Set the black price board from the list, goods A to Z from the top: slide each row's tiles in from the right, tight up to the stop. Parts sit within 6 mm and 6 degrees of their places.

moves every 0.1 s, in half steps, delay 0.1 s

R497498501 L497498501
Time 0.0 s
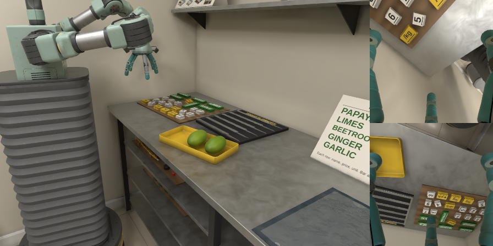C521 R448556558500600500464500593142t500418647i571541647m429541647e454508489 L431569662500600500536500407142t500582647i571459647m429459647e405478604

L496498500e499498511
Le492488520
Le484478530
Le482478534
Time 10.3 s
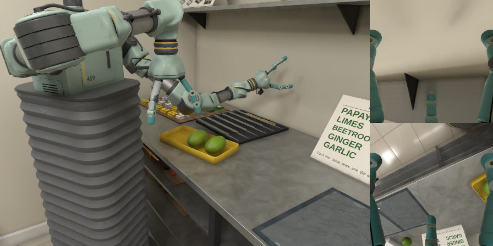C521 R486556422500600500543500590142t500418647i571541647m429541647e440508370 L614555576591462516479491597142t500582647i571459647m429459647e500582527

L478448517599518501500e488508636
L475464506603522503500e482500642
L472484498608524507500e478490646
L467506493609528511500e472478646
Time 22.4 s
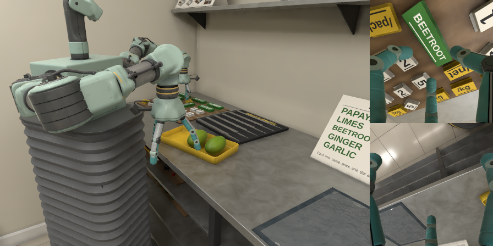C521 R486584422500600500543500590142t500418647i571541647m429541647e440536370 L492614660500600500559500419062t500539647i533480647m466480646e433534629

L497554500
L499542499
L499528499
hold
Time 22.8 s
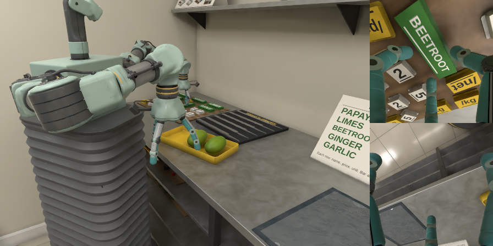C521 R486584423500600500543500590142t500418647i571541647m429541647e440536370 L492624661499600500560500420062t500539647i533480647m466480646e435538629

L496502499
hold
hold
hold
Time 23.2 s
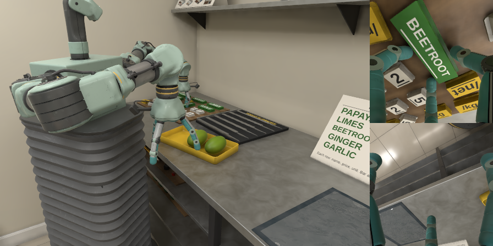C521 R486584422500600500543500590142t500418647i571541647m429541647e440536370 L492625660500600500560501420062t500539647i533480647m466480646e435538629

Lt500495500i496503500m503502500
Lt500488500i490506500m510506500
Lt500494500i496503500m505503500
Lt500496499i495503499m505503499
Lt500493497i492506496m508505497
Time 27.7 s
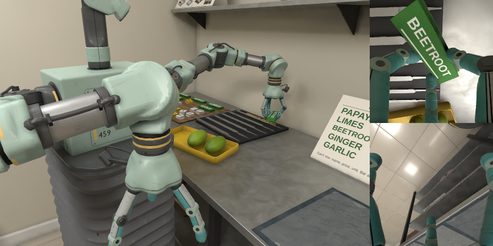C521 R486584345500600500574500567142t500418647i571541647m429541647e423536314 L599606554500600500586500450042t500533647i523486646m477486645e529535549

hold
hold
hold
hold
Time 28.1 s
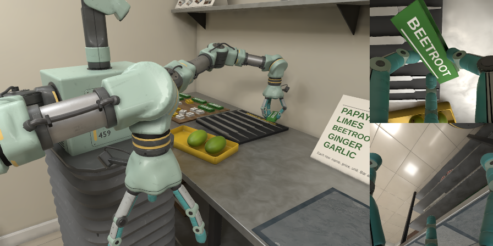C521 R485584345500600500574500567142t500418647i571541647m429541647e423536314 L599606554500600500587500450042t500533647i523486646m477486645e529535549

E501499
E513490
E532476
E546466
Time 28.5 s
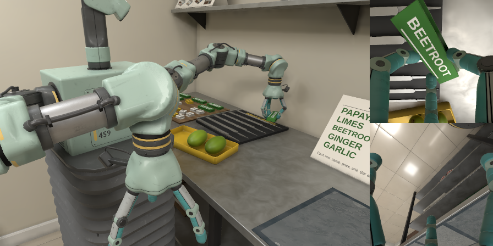C521 R486584345500600500574500567142t500418647i571541647m429541647e423536314 L599606554500600500587500450042t500533647i523486646m477486645e529535549

E542469
hold
hold
hold
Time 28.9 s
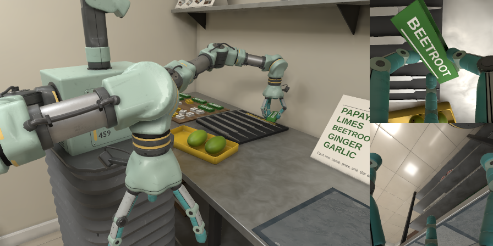C521 R486584345500600500574500567142t500418647i571541647m429541647e423536314 L599606554500600500587500450042t500533647i523486646m477486645e529535549

hold
hold
hold
L518478490500476500500
L540458480500450500500
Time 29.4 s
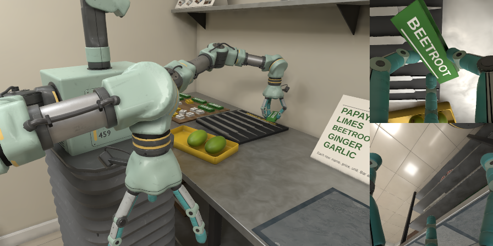C521 R486584345500600500574500567142t500418647i571541647m429541647e423536314 L600606554500600500588500452042t500533647i523486646m477486645e530535549

L561440470500420500500i498509498m501508499
L564438469500404500500
L555444473500392500500
L541456479500390500500e555528454
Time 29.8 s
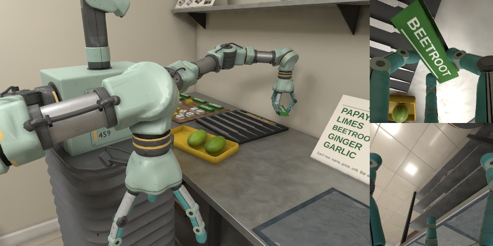C521 R486584345500600500574500567142t500418647i571541647m429541647e423536314 L610597549500600500600500495042t500533647i523486646m476486646e538536543

L523472486500404500500
L510484492501426498500
L501492498501456498500
hold
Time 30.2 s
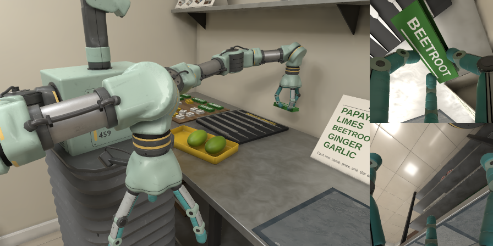C521 R486584345500600500574500567142t500418647i571541647m429541647e423536314 L615592547500600500586500551042t500533647i523486646m476486646e545539537

hold
hold
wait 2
L493498500
hold
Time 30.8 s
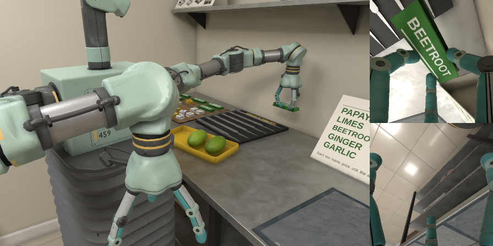C521 R486584345500600500574500567142t500418647i571541647m429541647e423536314 L615592547500600500585500553042t500533647i523486646m476486646e545539537

hold
hold
L505504477
L514516455
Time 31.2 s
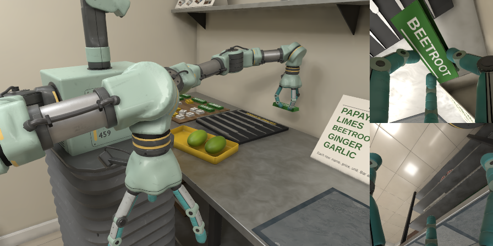C521 R486584345500600500574500567142t500418647i571541647m429541647e423536314 L615592547500600500585500553042t500533647i523486646m476486646e545539537

L521554435
L521586440498502499500
L515598457
L507586478
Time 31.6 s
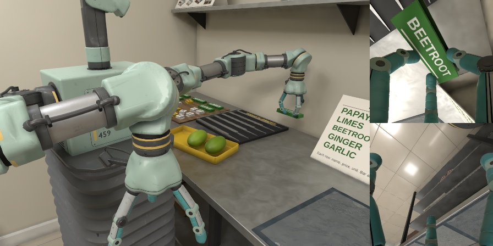C521 R486584345500600500574500567142t500418647i571541647m429541647e423536314 L618600538500600500585500552042t500533647i523486646m476486646e548543534

L497568498495500497500m502508497
L491556506492500495500
L488544511491500492500
L488536511493500493500
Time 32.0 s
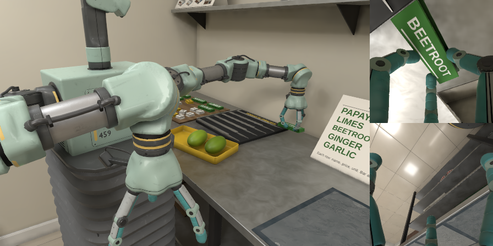C521 R486584345500600500574500567142t500418647i571541647m429541647e423536314 L619615536501600497586501552042t500533647i523486646m477486645e548547534

L488526511
L488516511
L483508520
L474504534
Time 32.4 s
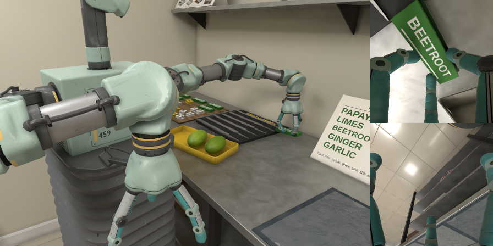C521 R486584345500600500574500567142t500418647i571541647m429541647e423536314 L618621538504600494585500552042t500533647i523486646m477486645e547545536

L468500548
L463496555
L465496553
L468496548
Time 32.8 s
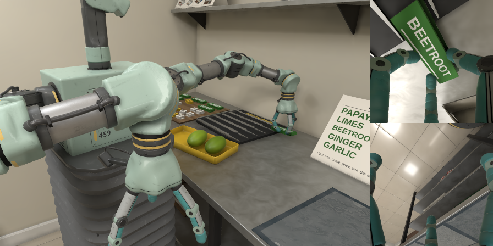C521 R485584345500600500574500567142t500418647i571541647m429541647e423536314 L613622546504600494586500552042t500533647i523486646m476486645e543542539

L470498540
L474496534502500501500
L478498528507500504500
L484500523510500506500
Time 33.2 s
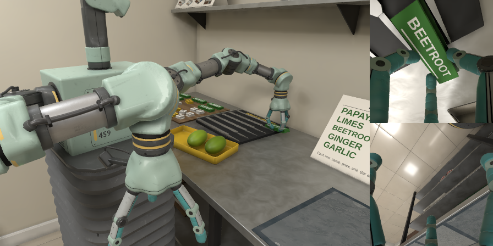C521 R486584345500600500574500567142t500418647i571541647m429541647e423536314 L609622553504600495586500552042t500533647i523486646m477486645e541540541

L488500516510500506500
hold
hold
hold
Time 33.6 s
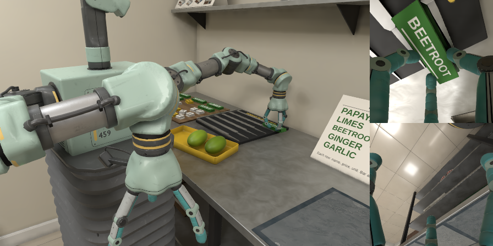C521 R486584345500600500574500567142t500418647i571541647m429541647e423536314 L607622556500600500586500552042t500533647i523486646m477486645e541540540

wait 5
L498494499502498501500t500493498i499504499m501504500
L498492499t500501500i499500500m501500500
L499492497504498500500t500501500i501499500m499499500
L499492494507500500500t500502500i503499500m497499500
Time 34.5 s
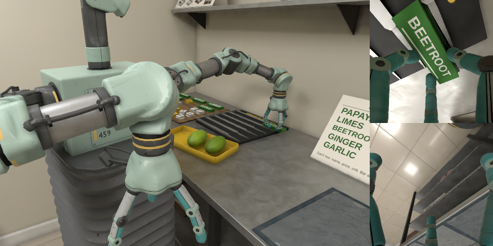C521 R486584345500600500574500567142t500418647i571541647m429541647e423536314 L607622555500600500585500552044t500535647i523485646m477485645e542540540

L501488484521500501500t500503500i504499500m496498500
L506482471532500501500t500507499i510495500m491496500
L513478461542500500500t500507500i510495501m490495501
L518480459542500500500t500504499i509495500
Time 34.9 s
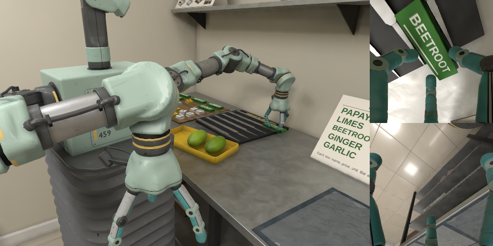C521 R485584345500600500574500567142t500418647i571541647m429541647e423536314 L608620553499599514585494552056t500540647i529482646m471483645e543536538

L528486477532500498500t500501500i505498500
L537494502517500499500m497499501
L534498526
L521502539
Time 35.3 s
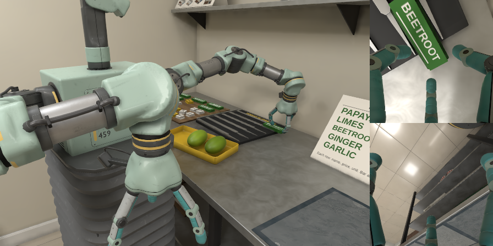C521 R486584345500600500574500567142t500418647i571541647m429541647e423536314 L614618550499595531585484550067t500542647i536479646m464479646e547541534

L495502553
L473500563
L455496573
L449494574
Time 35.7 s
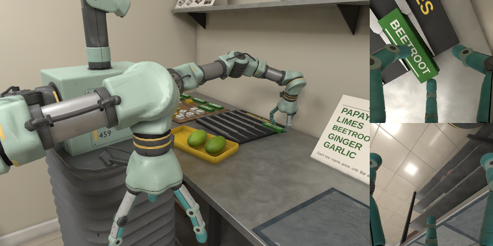C521 R486584345500600500574500567142t500418647i571541647m429541647e423536314 L614619560499595531585485550068t500542647i536479646m463479647e546540536

L448496576e474480524
L452496574e476490523
L462498557
L475496536
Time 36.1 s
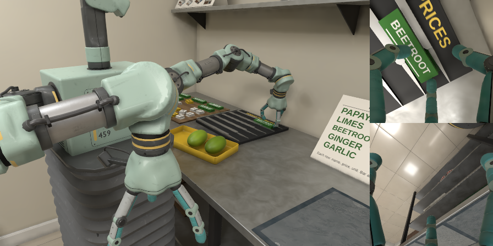C521 R485584345500600500574500567142t500418647i571541647m429541647e423536314 L605619573500595530585484550068t500542647i536479646m463479647e541536540

L489490510502500501500
L498484496499500502500
L499472490486502500500
L491462492469504500500
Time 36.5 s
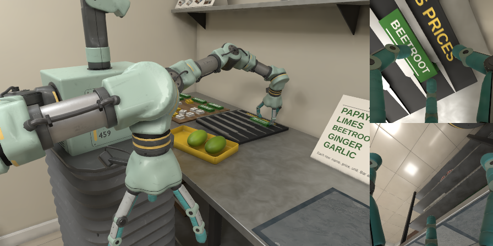C521 R486584345500600500574500567142t500418647i571541647m429541647e423536314 L604618575499595530585485550068t500542647i536479646m463479647e540535540

L466448486457520501500
L443444474453534504500
L433452468463538503500
L438470466478530501500
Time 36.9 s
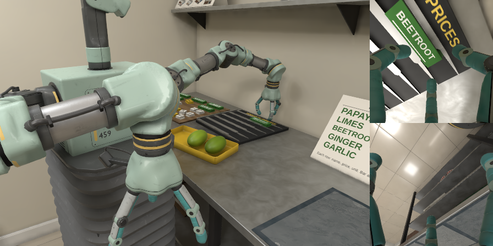C521 R486584345500600500574500567142t500418647i571541647m429541647e423536314 L600611572500600510590496544068t500542647i536479646m463479647e536532543

L460486477490518501500
L481494488497508501500
hold
hold
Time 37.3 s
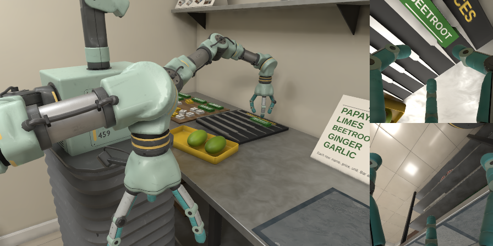C521 R485584345500600500574500567142t500418647i571541647m429541647e423536314 L592607567500600500595500531068t500542647i536479646m463479647e528526547

hold
L494496501 B500500501
B495502508
L496496500 B486505521
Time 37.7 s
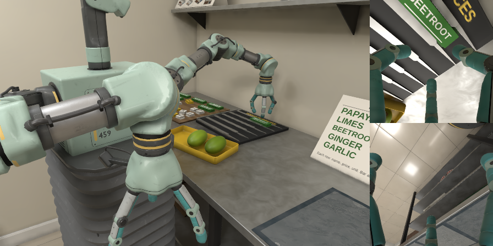C521 R486584345500600500574500567142t500418647i571541647m429541647e424536315 L592607568500600500595500531068t500542647i536479646m463479647e527526548

B476508537
B467511552
B458513564
B452514573
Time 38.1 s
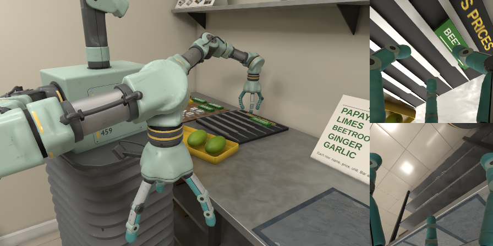C521 R492584361500600500566500575142t500418647i571541647m429541647e435536326 L573607594500600500591500541068t500542647i536479646m463479647e507526571

B449515578
B449515579
B451515576
B456513569
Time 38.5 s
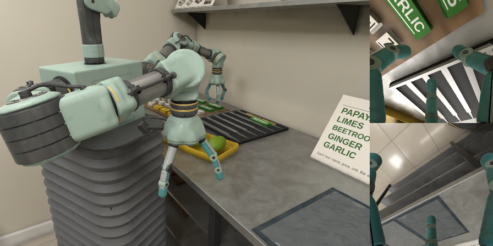C521 R498584391500600500552500586142t500418647i571541647m429541647e447536342 L535608634500600500582500557068t500542647i536479646m463479647e479526596

B462512560
B470509547
B480507532
B490503515
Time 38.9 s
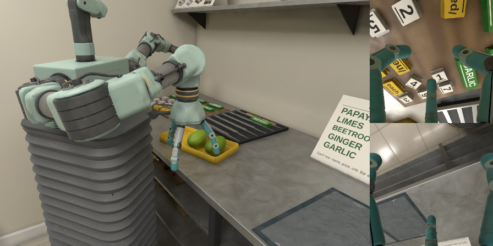C521 R499584419500600500535500594142t500418647i571541647m429541647e458536363 L491608665500600500570500571068t500542647i536479646m463479647e442526618

hold
hold
hold
hold
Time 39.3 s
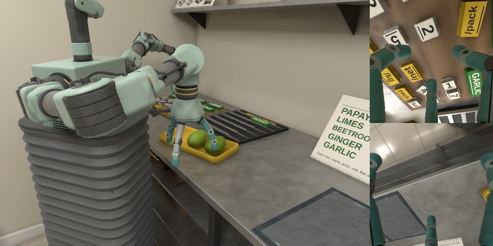C521 R499585420500600500534500594142t500418647i571541647m429541647e458536364 L488607666500600500569500572068t500542647i536479646m463479647e440526618

hold
hold
hold
hold
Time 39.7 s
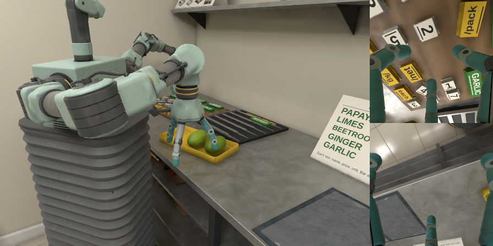C521 R499584421500600500534500594142t500418647i571541647m429541647e458536364 L487608667500600500569500572068t500542647i536479646m463479647e440526619

hold
hold
hold
L485502518500508500500t500497500i497501500m503502500
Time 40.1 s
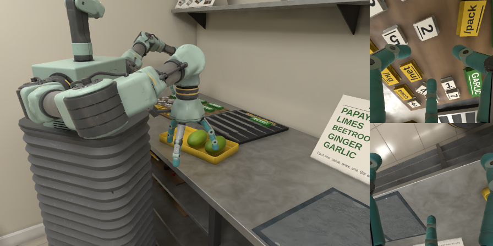C521 R499584420500600500534500594142t500418647i571541647m429541647e458536364 L488607667500600500569500572068t500542647i536479646m463479647e440526619

L474510536500516500500t500495500i496502500m505502500
L471520542500522500500t500495500m505502500
L478528534500524500500t500495500i496502500m505502500
L487520517502518499500t500499500i499500500m501501500
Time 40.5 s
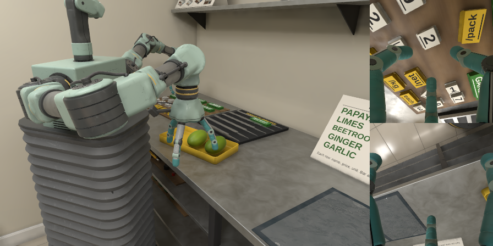C521 R499584421500600500534500594142t500418647i571541647m429541647e458536364 L484610672500600500576500566059t500538647i533481646m468481647e442531620

L492510507t500496499i495503499m506504498
Lt500498500i498501500m501501500
L496496498500500500500t500497499i497502499m504502499
Lt500500501i500500501m499499501
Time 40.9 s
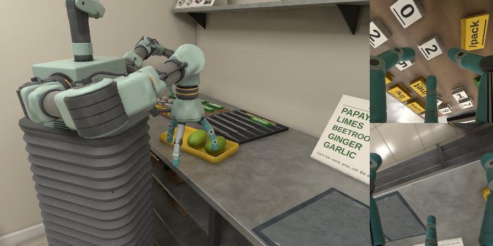C521 R499584420500600500534500594142t500418647i571541647m429541647e458536364 L483612674500600500579500561051t500534646i529483646m471484646e442532620

hold
L497500499
L496518500
L493540500
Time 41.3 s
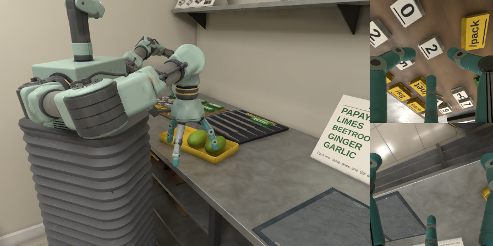C521 R499584421500600500534500594142t500418647i571541647m429541647e458536364 L483613674500600500579500561052t500534647i530483647m471483647e442532620

L493554500
L493554500
L496542500
L497528499
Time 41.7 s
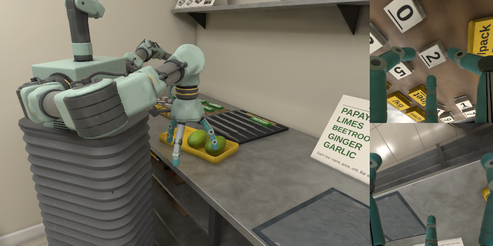C521 R499584421500600500534500594142t500418647i571541647m429541647e458536364 L482622674500600500579500561052t500534647i530483647m471483647e443537621

L497514499
hold
hold
hold
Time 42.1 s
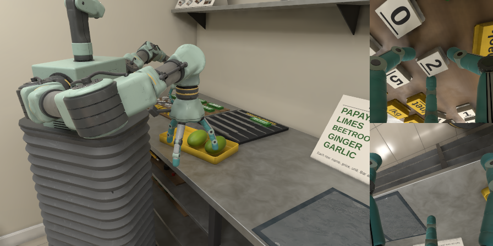C521 R499584421500600500534500594142t500418647i571541647m429541647e458536364 L482625674500600500579500561052t500534647i530483647m471483647e444539621

Lt500490500i492505500m508505500
Lt500497499i497502499m503502499
Lt500493498i492505498m508505498
Lt500494500i498501500m502501500
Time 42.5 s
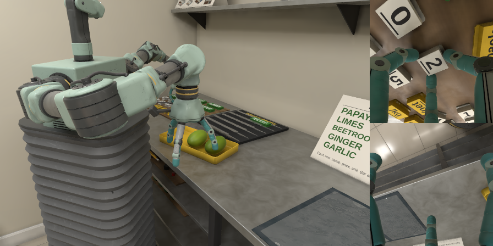C521 R499584421500600500534500594142t500418647i571541647m429541647e458536364 L482625674500600500579500561042t500529647i526485647m475486647e444539621

Lt500495499i496502499m505502499
Lt500494498i491505497m509505497
Lt500493497i487507495m513507495
hold
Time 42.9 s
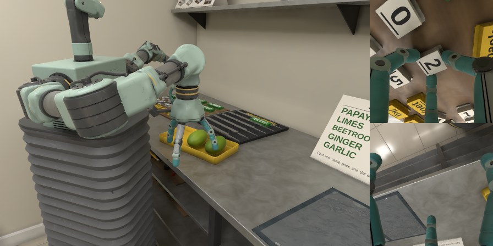C521 R499584421500600500534500594142t500418647i571541647m429541647e458536364 L482625674500600500579500561037t500525646i524487646m476487646e444539621

L498488497i488505496
L498472497
L509454492500498500500m512505496
L531438482500496500500
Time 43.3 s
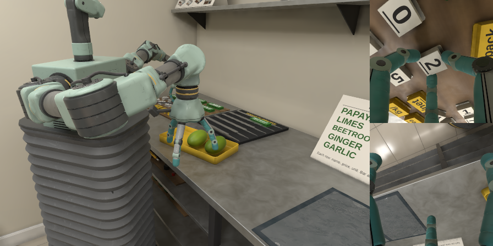C521 R499584421500600500534500594142t500418647i571541647m429541647e458536364 L483621674500600500579500561037t500525646i524487646m476487646e443536621

L563436466500492500500
L597440449499490498500
L621452437499490498500e557500490
L634464432499490498500e570518490
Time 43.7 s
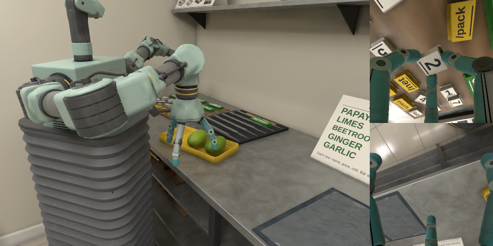C521 R499584420500600500534500594142t500418647i571541647m429541647e458536364 L497611667500600500576500565036t500525646i524487646m476487646e449532619

L622474439500492500500i488504496m513504495e572530489
L598482450500492500500
L563488466
L530492480
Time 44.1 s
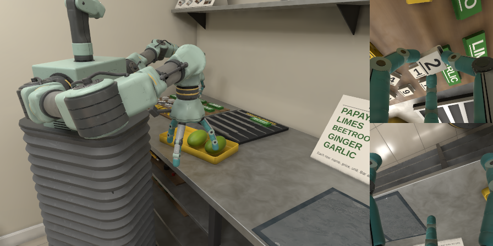C521 R499584421500600500534500594142t500418647i571541647m429541647e458536364 L517608658499600500573501568036t500525646i524487646m477487646e460536617

hold
L498496497
hold
hold
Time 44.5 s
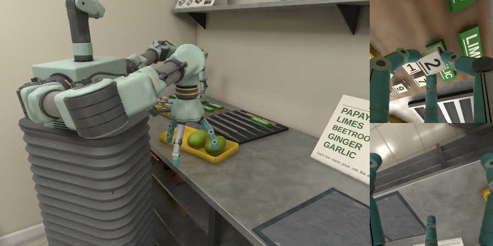C521 R499584421500600500534500594142t500418647i571541647m429541647e458536364 L518608657500600500573500569036t500524646i524487646m477487646e461537617

hold
B502499496
Lt500495498i487504495m513504495 B506498486
B514495471
B521491455
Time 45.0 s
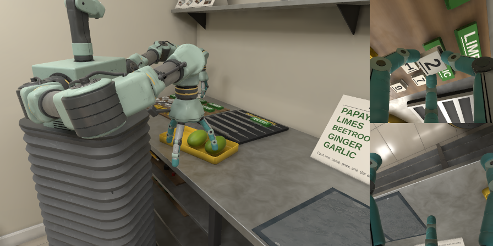C521 R498584418500600500536500593142t500418647i571541647m429541647e456536360 L523608654500600500574500567036t500525646i524486646m477487646e467537613

B528488441
B532486430
B535485424
B535484422
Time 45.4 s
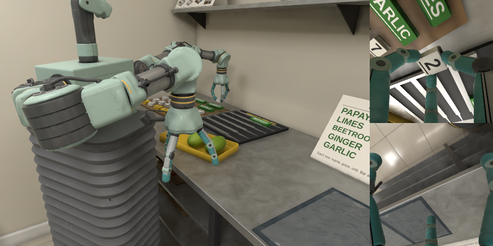C521 R495585394500600500551500586142t500418647i571541647m429541647e442536344 L559608623500600500584500554036t500525646i524486646m477487646e499537591

Li487503495m512503495 B535484423
B532485428
B528487438
B523490450
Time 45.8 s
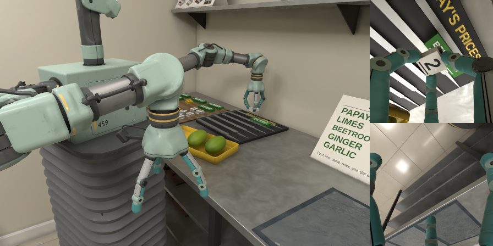C521 R485584367500600500567500574142t500418647i571541647m429541647e423536329 L594608578500600500594500535037t500524646i523486646m476486646e528537560

B517494465
B509497481
hold
hold
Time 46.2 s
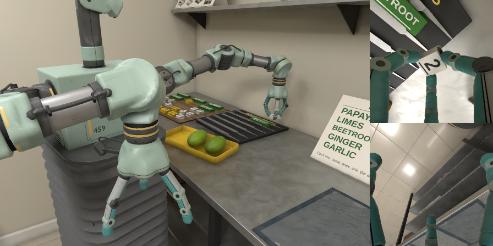C521 R480585356500600501574500568142t500418647i571541647m429541647e417536325 L606608557500600500596500527037t500524646i523486646m476486646e536537548

L494496501498500499500
hold
Lt500496499m514503496
hold
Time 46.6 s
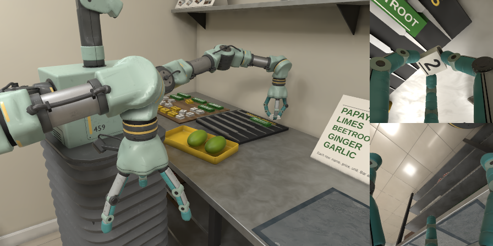C521 R479584357500600500573500568142t500418647i571541647m429541647e417536325 L605608558500600499596500527037t500524646i523486646m476486646e536537549

Lt500497499
Lm514503495
hold
hold
